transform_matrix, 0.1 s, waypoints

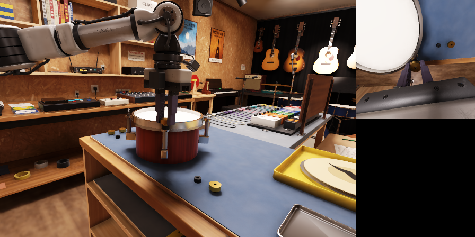R 790 -27 147, 0 0 -100, 13 -99 0, 24. Base. Camera 481 -368 263, 70 67 -24, 70 -71 5
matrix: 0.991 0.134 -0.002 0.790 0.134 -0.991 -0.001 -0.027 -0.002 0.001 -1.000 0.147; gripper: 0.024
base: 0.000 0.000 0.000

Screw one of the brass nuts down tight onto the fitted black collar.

matrix: 0.992 0.127 -0.002 0.790 0.127 -0.992 -0.001 -0.027 -0.002 0.001 -1.000 0.148; gripper: 0.036
